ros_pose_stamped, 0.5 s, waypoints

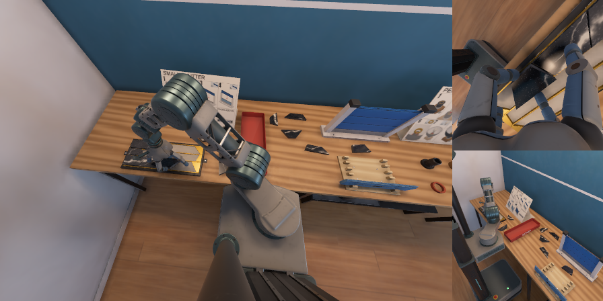R 270 496 820, -13 0 -99, 99 -1 -13, 50, tips 0 -35 157, 98 0 156, 0 34 157, -97 0 156. Base. Head 6 63. Camera 3 170 1534, 45 4 -89, 10 -100 0
pose: {position: {x: 0.2697, y: 0.4960, z: 0.8200}, orientation: {x: -0.709, y: -0.703, z: 0.046, w: 0.046}}
gripper: {position: 0.0500}
thumb: {thumb_x: 0.0000, thumb_y: -0.0350, thumb_z: 0.1574}
index: {index_x: 0.0977, index_y: 0.0000, index_z: 0.1559}
middle: {middle_x: 0.0000, middle_y: 0.0341, middle_z: 0.1575}
ring: {ring_x: -0.0973, ring_y: 0.0000, ring_z: 0.1560}
base: {forward: 0.0000, left: 0.0000, turn_left: 0.000}
head: {pan: 0.097, tilt: 1.100}

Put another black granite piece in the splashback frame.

pose: {position: {x: 0.2735, y: 0.4946, z: 0.8190}, orientation: {x: -0.709, y: -0.702, z: 0.049, w: 0.042}}
gripper: {position: 0.0352}
thumb: {thumb_x: 0.0000, thumb_y: -0.0301, thumb_z: 0.1564}
index: {index_x: 0.0997, index_y: 0.0000, index_z: 0.1549}
middle: {middle_x: 0.0000, middle_y: 0.0249, middle_z: 0.1542}
ring: {ring_x: -0.0993, ring_y: 0.0000, ring_z: 0.1550}
base: {forward: -0.0001, left: 0.0000, turn_left: 0.000}
head: {pan: 0.095, tilt: 1.099}
